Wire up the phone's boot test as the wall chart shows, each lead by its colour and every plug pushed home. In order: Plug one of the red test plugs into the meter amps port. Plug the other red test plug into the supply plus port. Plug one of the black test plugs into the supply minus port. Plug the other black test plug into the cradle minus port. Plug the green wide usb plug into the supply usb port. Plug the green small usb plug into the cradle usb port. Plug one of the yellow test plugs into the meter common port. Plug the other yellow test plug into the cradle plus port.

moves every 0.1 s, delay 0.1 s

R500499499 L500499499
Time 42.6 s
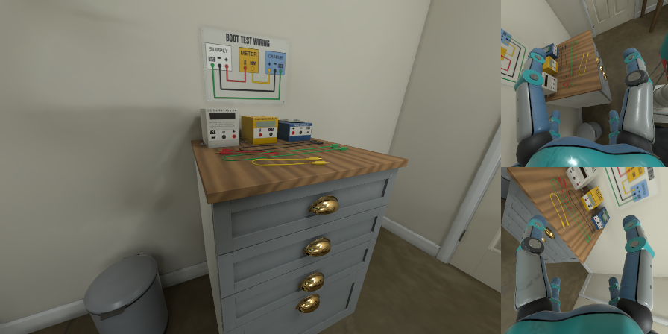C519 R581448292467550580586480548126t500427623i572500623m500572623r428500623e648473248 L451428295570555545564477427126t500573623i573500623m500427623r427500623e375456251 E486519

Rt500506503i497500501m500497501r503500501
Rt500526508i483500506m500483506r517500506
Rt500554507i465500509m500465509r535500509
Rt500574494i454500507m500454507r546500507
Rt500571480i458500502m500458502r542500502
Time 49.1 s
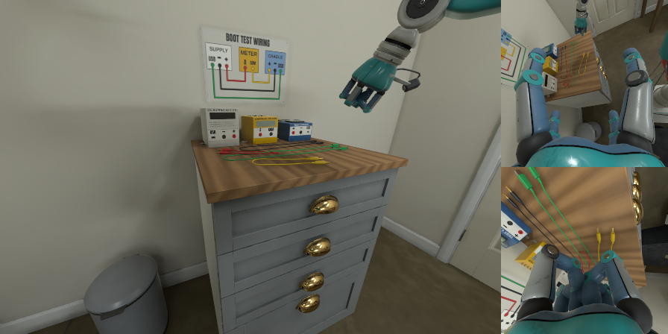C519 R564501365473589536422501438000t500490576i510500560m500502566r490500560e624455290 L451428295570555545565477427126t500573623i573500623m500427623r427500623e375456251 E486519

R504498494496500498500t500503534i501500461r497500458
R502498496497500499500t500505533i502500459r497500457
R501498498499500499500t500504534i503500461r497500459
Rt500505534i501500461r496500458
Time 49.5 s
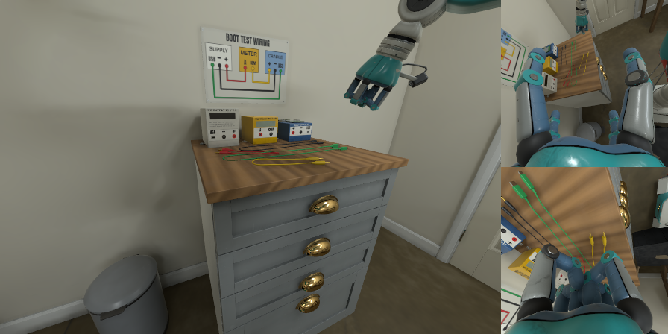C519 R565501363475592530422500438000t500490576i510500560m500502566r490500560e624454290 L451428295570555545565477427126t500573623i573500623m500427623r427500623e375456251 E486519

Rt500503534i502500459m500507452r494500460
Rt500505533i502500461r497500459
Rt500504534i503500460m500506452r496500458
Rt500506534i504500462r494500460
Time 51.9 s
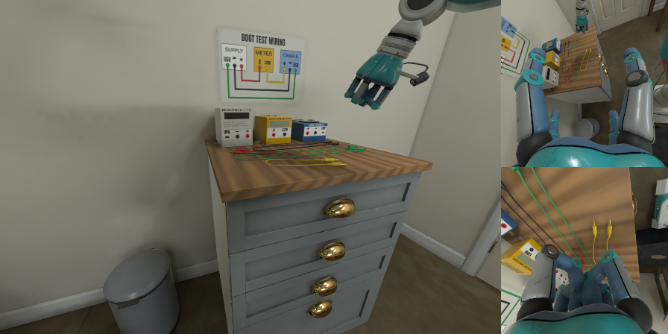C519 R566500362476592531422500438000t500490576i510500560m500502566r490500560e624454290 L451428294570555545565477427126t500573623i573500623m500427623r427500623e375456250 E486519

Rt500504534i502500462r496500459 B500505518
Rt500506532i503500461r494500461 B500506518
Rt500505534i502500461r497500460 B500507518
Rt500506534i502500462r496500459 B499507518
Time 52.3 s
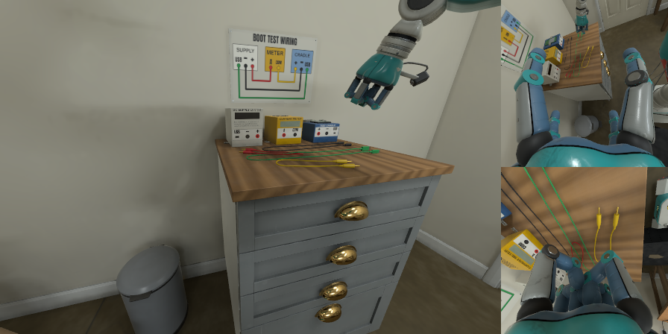C519 R566500362476592531422500438000t500490576i510500560m500502566r490500560e624454290 L451428294570555545564477427126t500573623i573500623m500427623r427500623e375456250 E486519

Rt500504534i503500461m500505450r494500461 B499508518
Rt500506532i504500463r497500460 B500509519
Rt500505534i502500462r496500459 B500510518
Rt500506534i503500461r496500460 B500510516
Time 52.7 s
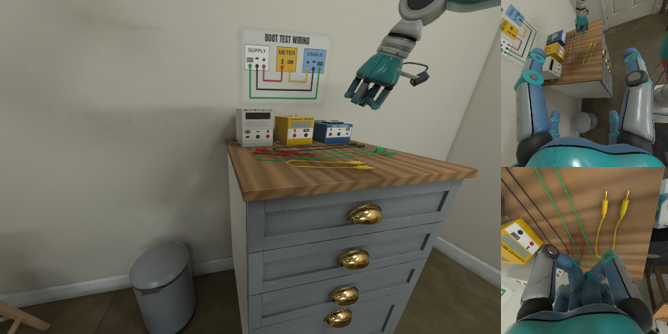C519 R566500362476592531422500438000t500490576i510500560m500502566r490500560e624454290 L451428294570555545565477427126t500573623i573500623m500427623r427500623e375456250 E486519

Rt500504534i504500463m500504450r495500459 B500511517
Rt500506532i502500462r494500461 B500512516
Rt500505534i503500461r496500460 B500513515
Rt500506534i504500463r495500459 B501513514
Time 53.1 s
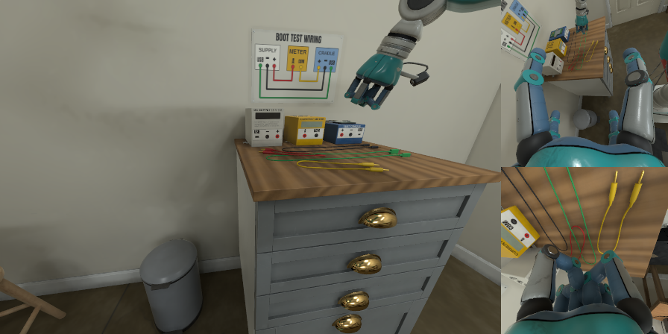C519 R566500362476592531422500438000t500490576i510500560m500502566r490500560e624454290 L451428294570555545565477427126t500573623i573500623m500427623r427500623e375456250 E486519

Rt500504534i502500462r494500461 B501514513
Rt500506532i503500461r497500460 B501514511
Rt500505534i504500463r496500459 B501515510
Rt500506534i502500462r494500461 B501515509
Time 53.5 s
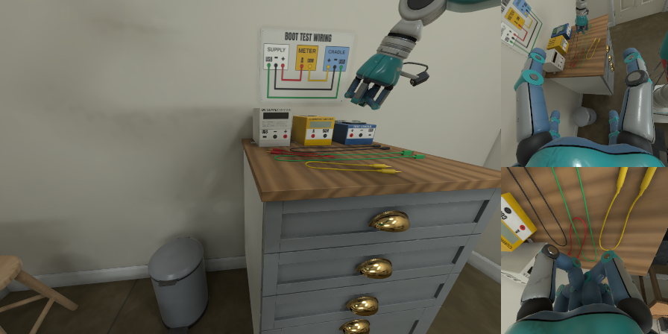C519 R566500362476592531422500438000t500490576i510500560m500502566r490500560e624454290 L451428294570555545565477427126t500573623i573500623m500427623r427500623e375456251 E486519

Rt500504534i503500461r497500460 B501516508
Rt500506532i504500463r496500459 B501516506
Rt500505534i502500462r496500461 B502516504
Rt500506534i503500461r495500459
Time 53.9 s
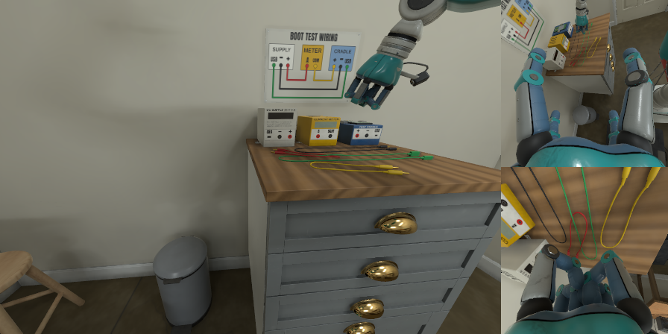C519 R566500362476592531422500438000t500490576i510500560m500502566r490500560e624454290 L451428294570555545564477427126t500573623i573500623m500427623r427500623e375456251 E486519

Rt500504534i504500463r494500461
R500498499t500506532i502500462r496500460
Rt500505534i502500461r495500459
Rt500506534i504500463r494500461
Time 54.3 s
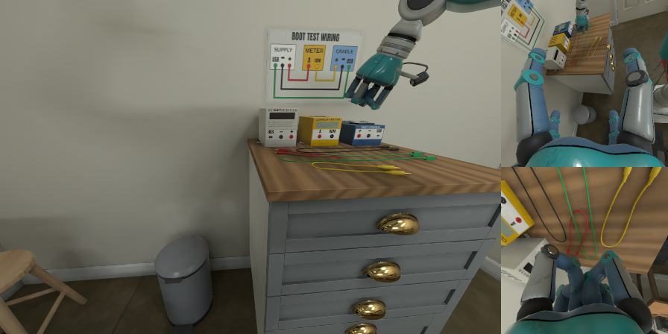C519 R566500363476592531422500438000t500490576i510500560m500502566r490500560e624454290 L451428294570555545565477427126t500573623i573500623m500427623r427500623e375456251 E486519

R500499499t500504534i501500462r497500460
Rt500506532i502500461r496500459
Rt500505534i504500463m500504449r494500461
Rt500506534i501500462r497500460
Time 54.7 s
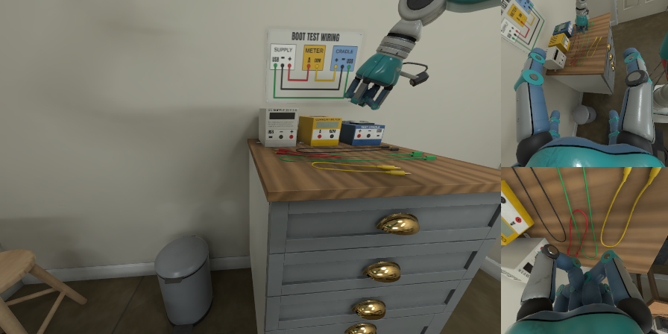C519 R566500362476592531422500438000t500490576i510500560m500502566r490500560e624454290 L451428295570555545565477427126t500573623i573500623m500427623r427500623e375456251 E486519

Rt500504534i502500461r496500459
Rt500506532i502500463r496500461 B500500500
Rt500505534i503500461r495500459
Rt500506533i505500463r494500461
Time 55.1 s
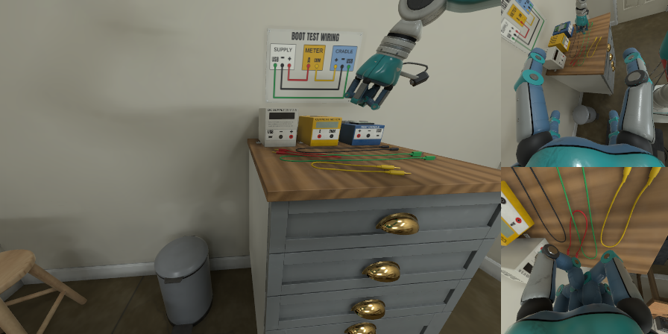C519 R566500362476592531422500438000t500490576i510500560m500502566r490500560e624454289 L451428295570555544564476427126t500573623i573500623m500427623r427500623e375456251 E486519

Rt500504534i502500463r496500460
Rt500506532i503500461r495500459
Rt500505534i504500463m500505448r494500461
Rt500506533i502500463r497500460
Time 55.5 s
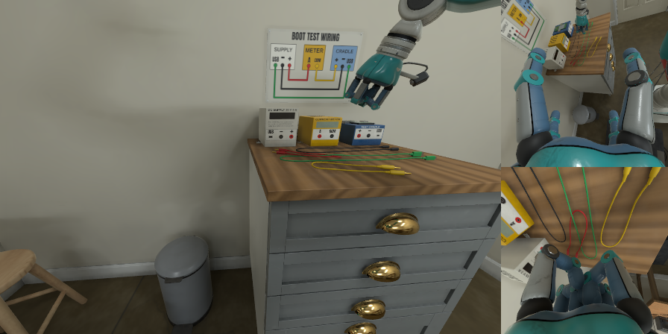C519 R566500362476592531422500438000t500490576i510500560m500502566r490500560e624454290 L451428295570555545565477427126t500573623i573500623m500427623r427500623e375456251 E486519

Rt500504534i503500461r496500459
Rt500506532i504500463r494500461
Rt500505534i502500463r497500460
Rt500506533i503500461r496500459
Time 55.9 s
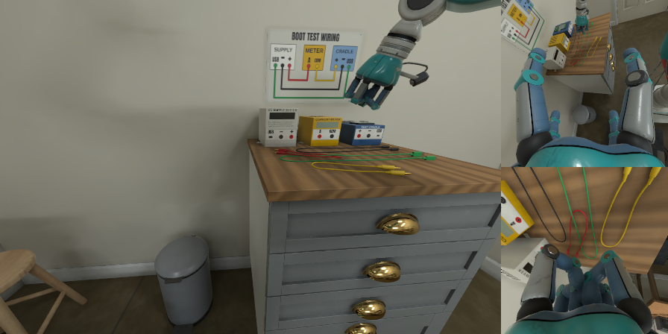C519 R566500362476592531422500438000t500490576i510500560m500502566r490500560e624454290 L451428295570555545564477427126t500573623i573500623m500427623r427500623e375456251 E486519

Rt500504534i504500463r496500461
Rt500506532i502500463r495500459
Rt500505534i503500461r494500461
Rt500506533i504500463r496500461
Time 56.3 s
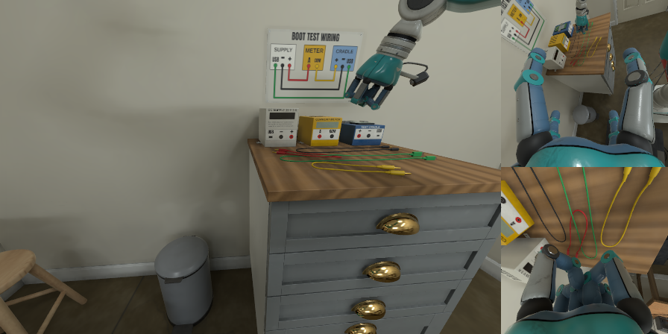C519 R566500362476592531422500438000t500490576i510500560m500502566r490500560e624454290 L451428295570555545564477427126t500573623i573500623m500427623r427500623e375456251 E486519

Rt500504533i502500463r495500459
Rt500506532i502500461r494500461 B497500497
Rt500505534i504500463r497500460 B489500490
Rt500506533i501500463r496500459 B478500481
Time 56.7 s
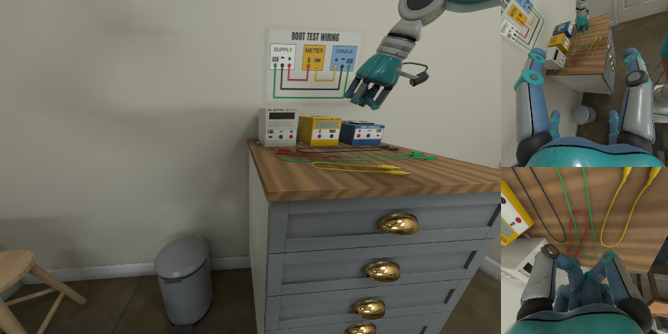C519 R565501362476592530422500438000t500490576i510500560m500502566r490500560e625454287 L451428295570555544564476427126t500573623i573500623m500427623r427500623e376456251 E486519

Rt500504533i502500461r494500461 B467499474
R501497496t500506532i504500463r497500460 B458499466
R501498498t500505534i501500463m500505447r496500459 L501499498 B450499453
Rt500506533i502500461r496500461 B442498443
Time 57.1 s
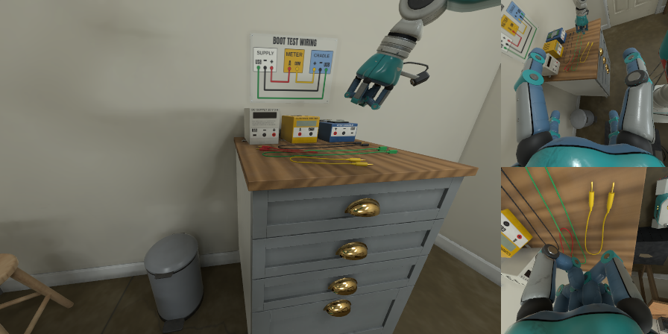C519 R566500362476592531422500438000t500490576i510500560m500502566r490500560e626454284 L451428294570555544564476427126t500573623i573500623m500427623r427500623e377456250 E486519

R501498498t500504533i502500463r495500459 B438498436
Rt500506532i503500461r494500461 L500498498 B435498427
R501498499t500505534i505500463r496500461 B433497422
Rt500506533i502500463r495500459 B434497417
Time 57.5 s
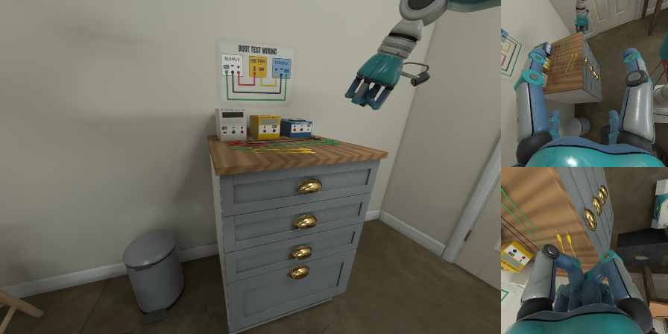C519 R566500362476592531422500438000t500490576i510500560m500502566r490500560e627454284 L452428295570555545564477427126t500573623i573500623m500427623r427500623e377456251 E486519

R501499499t500504533i503500461r494500461 B437498414
Rt500506532i504500463r497500460 B444496419
Rt500505534i502500463r496500459 B450496424
Rt500506533i503500461m500505446r494500461 B458496429
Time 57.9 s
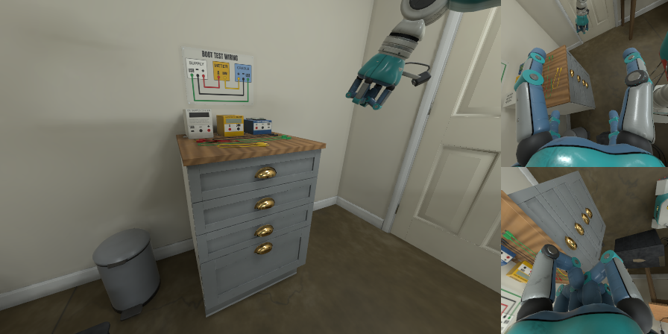C519 R566500362476592531422500438000t500490576i510500560m500502566r490500560e626454285 L452428295570555545565477427126t500573623i573500623m500427623r427500623e376456251 E486519

Rt500504533i504500463r497500460 B468495439
R499500502t500506532i502500463r496500459 L499499501 B479494450
R498501503t500505534i503500461r496500461 B490493460
Rt500506533i504500463r495500459 B502493472
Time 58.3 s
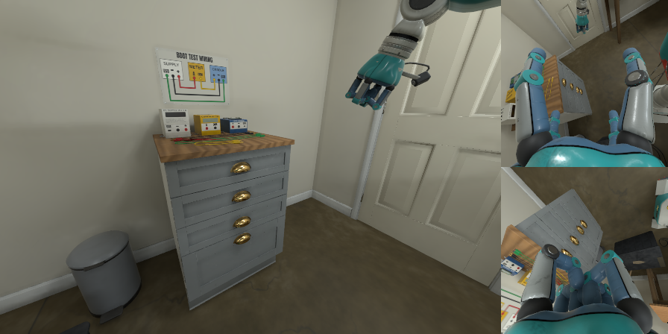C519 R566500362476592531422500438000t500490576i510500560m500502566r490500560e624454290 L452428295570555545565477427126t500573623i573500623m500427623r427500623e375456252 E486519

Rt500504533i502500463r494500461 B513492481
R499499502t500506532i502500461r496500461 B524492487
R499500502t500505534i504500463r496500459 L499500501 B534492495
Rt500506533i502500463r494500461 B542492496
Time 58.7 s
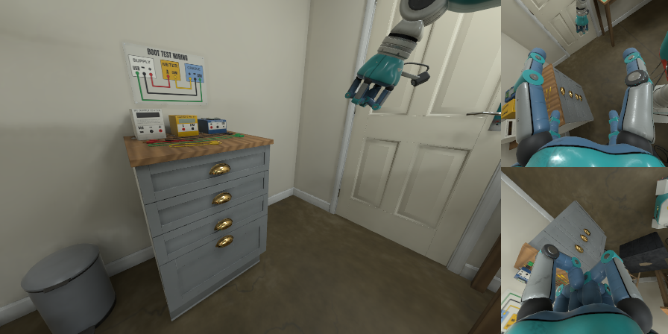C519 R566500362476592531422500438000t500490576i510500560m500502566r490500560e624454291 L452428295570555545565477427126t500573623i573500623m500427623r427500623e375456254 E486519

Rt500504533i502500461r497500460 B551492490
Rt500506532i504500463r496500459 B558492486
Rt500505534i501500463r494500461 B563492482
Rt500506533i502500461r497500460 L500499501 B568492478
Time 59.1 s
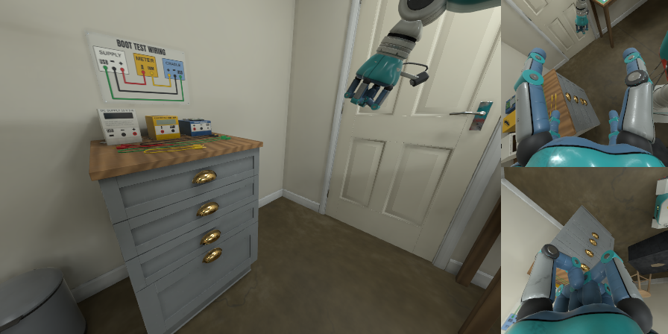C519 R566501362476592531422500438000t500490576i510500560m500502566r490500560e624454291 L451428294570555545565477427126t500573623i573500623m500427623r427500623e375456256 E486519

Rt500504533i502500463r496500459 B571491478
R501500501t500506532i503500462r496500461 L501499502 B572491478
Rt500505534i505500463r495500459 B572491478
Rt500506533i502500463r494500461 B569490480
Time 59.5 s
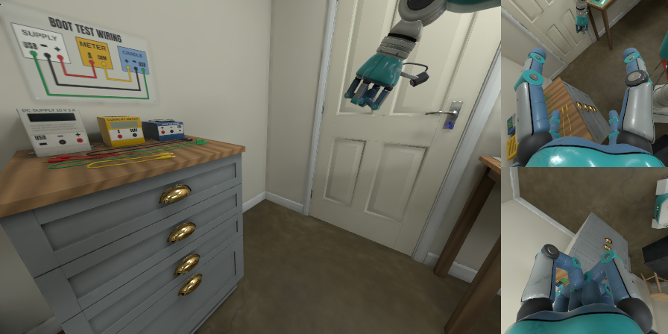C519 R566500362476592531422500438000t500490576i510500560m500502566r490500560e625454291 L452428295570555545564477427126t500573623i573500623m500427623r427500623e375456257 E486519

Rt500504533i503500461r496500461 B565490483
R500498498t500506532i504500463m500505447r496500459 B560490487
Rt500505534i502500463r494500461 B553489491
Rt500506533i503500461r497500460 B544489497
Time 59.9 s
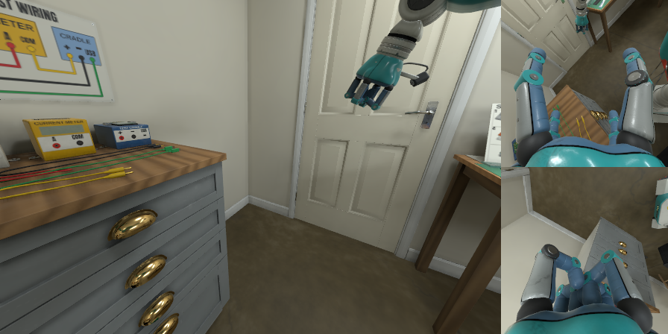C519 R566501362476592531422500438000t500490576i510500560m500502566r490500560e625454290 L451428295570555544564476427126t500573623i573500623m500427623r427500623e375456255 E486519

Rt500504533i504500463r496500459 L501498495 B536489502
Rt500506532i502500463r494500461 B526488508
Rt500505534i503500461r497500460 L500498497 B516488514
Rt500506533i504500463r496500459 B506487521
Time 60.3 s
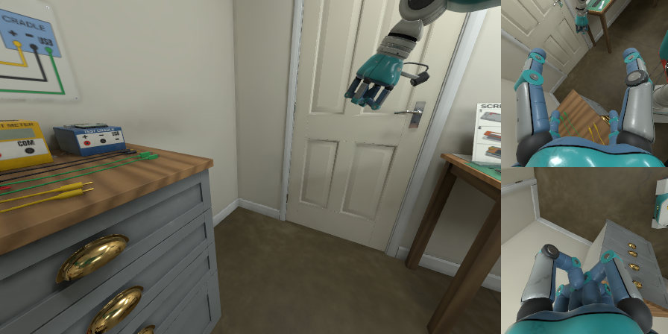C519 R566501362476592531422500438000t500490576i510500560m500502566r490500560e624454290 L452428294570555544564476427126t500573623i573500623m500427623r427500623e375456250 E486519

Rt500504533i502500463r496500461 B501487522
Rt500506532i502500461r495500459 B500489516
Rt500505534i504500463r494500461 B501490519
R500499501t500506533i501500463r496500461 B501490527
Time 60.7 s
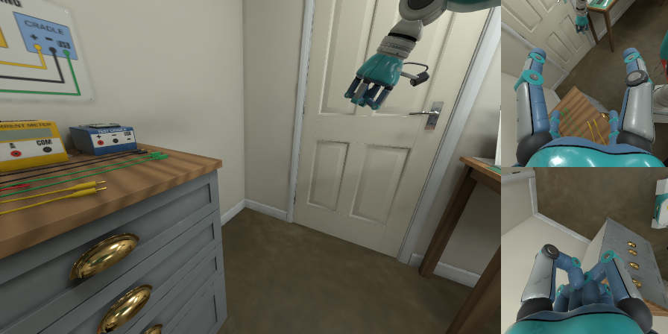C519 R566500362476592531422500438000t500490577i510500560m500502566r490500560e624454291 L451428294570555545564477427126t500573623i573500623m500427623r427500623e375456250 E486519

Rt500504533i502500461r496500459 B500491534
Rt500506532i502500463m500505446r494500461 B500492539
Rt500505534i503500462r497500460 B500494544
Rt500506533i505500463r496500459 L500499500 B500495552
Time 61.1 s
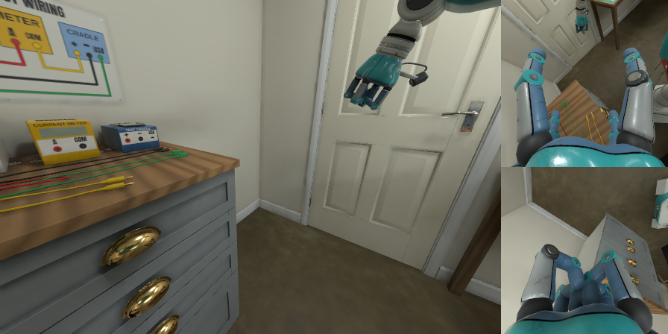C519 R565500363476592531422500438000t500490577i510500560m500502566r490500560e623454292 L451428294570555545564477427126t500573623i573500623m500427623r427500623e375456249 E486519

R498499500t500504533i502500463r494500461 B501496557
Rt500506532i503500461r497500460 B501498560
Rt500505534i504500463r496500459 B501500567
Rt500506533i502500463r496500461 L500499499 B502502571
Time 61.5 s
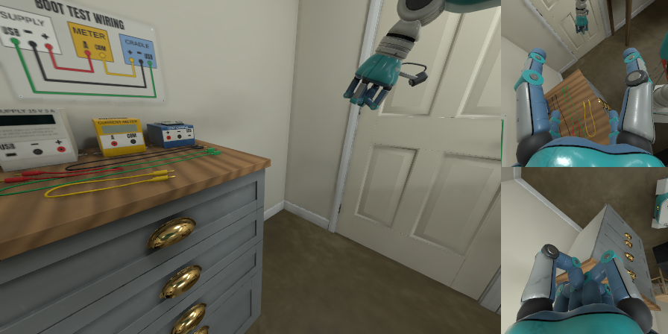C519 R565500363476592531422500438000t500490577i510500560m500502566r490500560e622454293 L451428294570555545565477427126t500573623i573500623m500427623r427500623e374456248 E486519

R499499500t500504533i503500461r495500459 B502504575
R499499500t500506532i504500463r494500461 B502506579
Rt500505534i502500463r496500461 L500499499 B502509581
Rt500506533i502500461r496500459 B502512581
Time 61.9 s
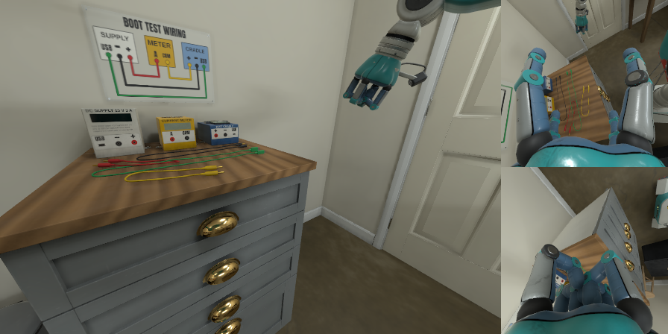C519 R565500363476592531422500438000t500490577i510500560m500502566r490500560e621454294 L451428294570555545565477427126t500573623i573500623m500427623r427500623e374456247 E486519

Rt500504533i504500463r494500461 B501514581
Rt500506532i502500463r497500460 B501517579
Rt500505534i502500461r496500459 B500520578
Rt500506533i504500463r494500461 B500523574
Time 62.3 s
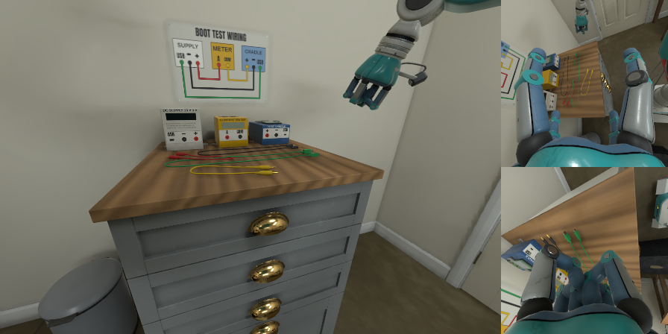C519 R565500363476592531422500438000t500490577i510500560m500502566r490500560e624454290 L451428294570555545564477427126t500573623i573500623m500427623r427500623e375456251 E486519

Rt500504533i501500463r497500460 B499526573
Rt500506532i502500461r496500459 L500498499 B499529573
Rt500505534i502500463r496500461 B499531574
R499499499t500506533i503500462r495500459 B500534576
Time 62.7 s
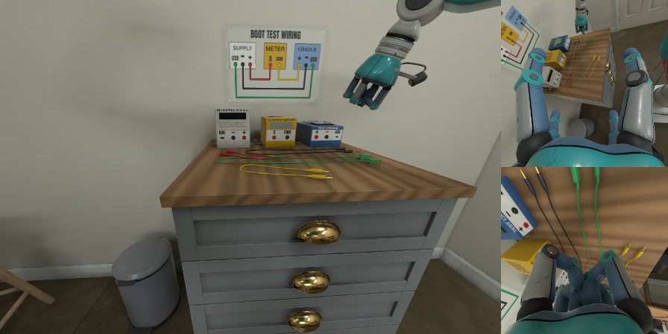C519 R565500363476592531422500438000t500490577i510500560m500502566r490500560e622454293 L451428294570555545564477427126t500573623i573500623m500427623r427500623e374456248 E486519

Rt500504533i504500463r494500461 B502536574
Rt500506532i502500463r496500461 B504538571
Rt500505534i503500461r496500459 B505541558
Rt500506533i504500463r494500461 B506543540
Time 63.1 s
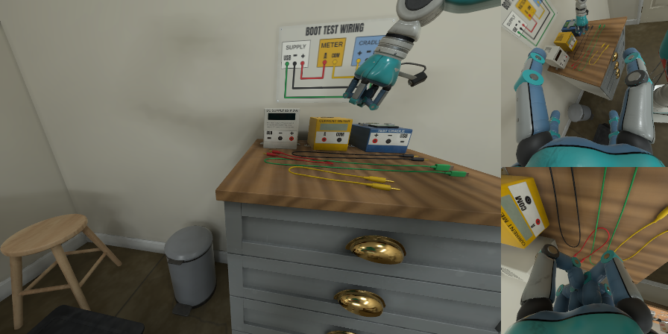C519 R565500363476592531422500438000t500490577i510500560m500502566r490500560e622454293 L451428294570555545565477427126t500573623i573500623m500427623r427500623e374456248 E486519

Rt500504533i502500463r497500460 B506545532
R501499499t500506532i503500461r496500459 B505547525
Rt500505534i504500463r494500461 B504548518
Rt500506533i502500463r497500460 B503549517
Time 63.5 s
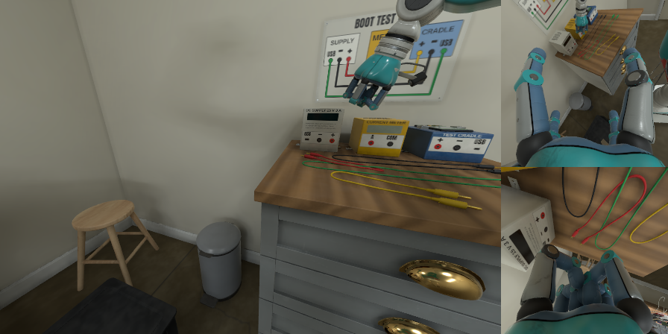C519 R565500362476592531422500438000t500490577i510500560m500502566r490500560e624454291 L451428294570555544564476427126t500573623i573500623m500427623r427500623e375456250 E486519

Rt500504533i502500461r496500459 B503550518
Rt500506532i504500463r496500461 B503551514
Rt500505534i501500463r495500459 L499499501 B503552504
R502499500t500506533i502500461r494500461
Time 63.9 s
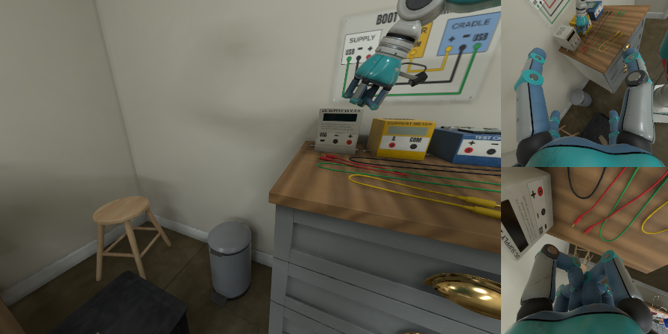C519 R565500362476592531422500438000t500490577i510500560m500502566r490500560e624454290 L451428294570555545564476427126t500573623i573500623m500427623r427500623e375456251 E486519

Rt500504533i502500463r496500461
Rt500506532i503500462r496500459
R500498499t500505534i504500463r494500461
Rt500506533i502500463r497500460
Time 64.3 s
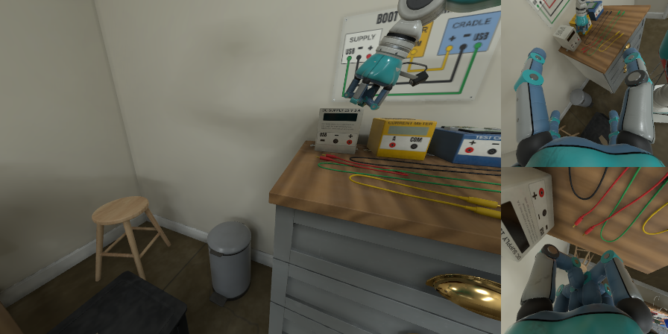C519 R565500362476592531422500438000t500490577i510500560m500502566r490500560e624454290 L451428294570555545564477427126t500573623i573500623m500427623r427500623e375456251 E486519

Rt500504533i503500461r496500459
Rt500506532i504500463r494500461
Rt500505534i502500463r497500460
R500499499t500506533i503500461r496500459
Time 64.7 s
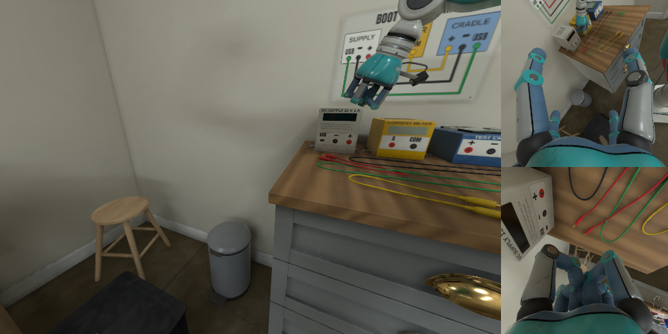C519 R565500362476592531422500438000t500490577i510500560m500502566r490500560e624454290 L451428294570555545565477427126t500573623i573500623m500427623r427500623e375456251 E486519

Rt500504533i504500463r496500461
Rt500505531i499500466m500502448r500500464 B500500500
Rt500496538i485500478m500489461r516500475
Rt500473547i473500516m500475497r528500513
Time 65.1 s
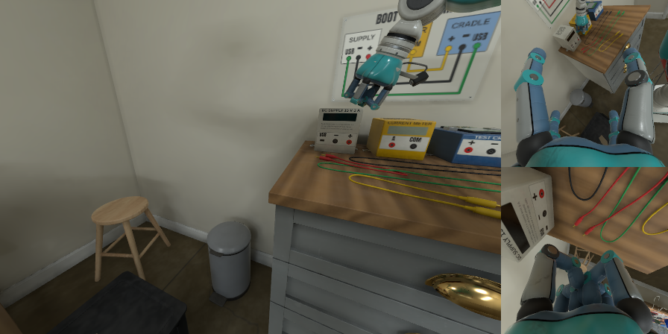C519 R565500362476592531422500438000t500490577i510500560m500502566r490500560e624454290 L451428294570555545565476427126t500573623i573500623m500427623r427500623e375456250 E486519

Rt500454547i498500556m500497538r506500554
R502498500t500440528i549500569m500546555r457500571 L501499500
Rt500458502i589500541m500581540r408500539
Rt500477497m500572520r411500537
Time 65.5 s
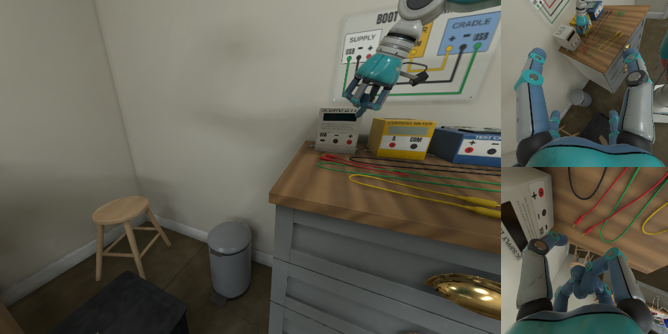C519 R566500362476592531422500438055t500442624i507500574m500510612r495500574e624454290 L451428295570555544564477427126t500573623i573500623m500427623r427500623e375456251 E486519

Ri587500537m500544500r413500538
Rt500497500i585500538m500519498r411500537
R499499499i588500535m500510500
Rt500500501i587500537r412500537 E486498
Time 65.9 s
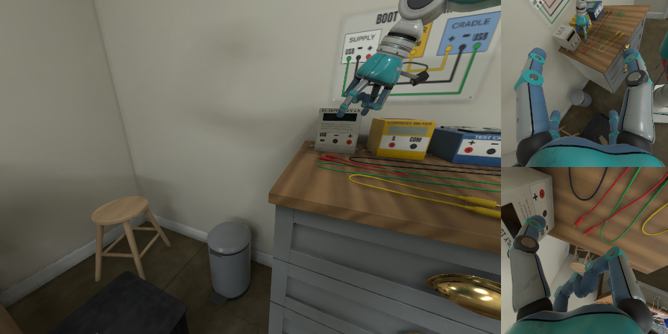C519 R566500362476592531422500438126t500427621i507500574m500570620r495500574e624454290 L451428295570555545564477427126t500573623i573500623m500427623r427500623e375456251 E486519

Ri590500534 E459494
Ri588500535m500500501 L500498498 E425490
Ri586500537m500499501 E395486
Rt500499500i590500534m500499501 E379483
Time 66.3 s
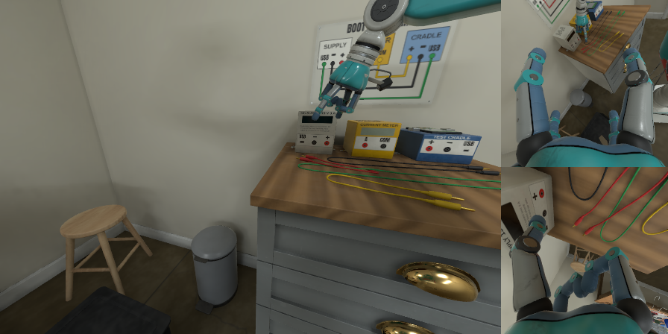C518 R538501372470592526435500424126t500427622i507500574m500574621r495500574e610455313 L439428283560555557577477441126t500573623i573500623m500427623r427500623e373457226 E475518

Ri586500537m500499501 E380483
Ri585500538r412500538 E399486
Ri589500535m500500501 E432491
Rt500500501i586500537
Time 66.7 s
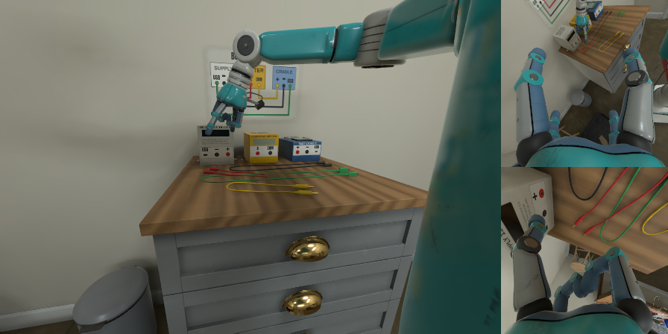C514 R465502372462592509479500402126t500426622i507500574m500573622r495500574e556456354 L419430248526555579596477484126t500573623i573500623m500427623r427500623e388458166 E447514

Ri584500539
Ri588500536m500499501
Ri585500538r413500538
Ri589500534
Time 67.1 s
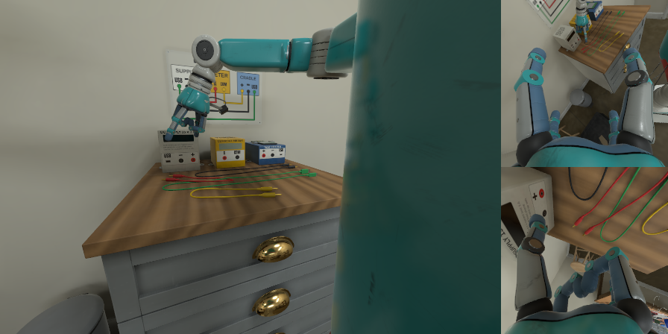C513 R453503369461592505487500401126t500426623i507500574m500573623r495500574e546457358 L418430241520555581597477492126t500573623i573500623m500427623r427500623e393458157 E442513

Ri586500538
Rt500503500i590500534m500498500r408500534
R499501501t500511500m500489500
R497505503t500513500m500488500
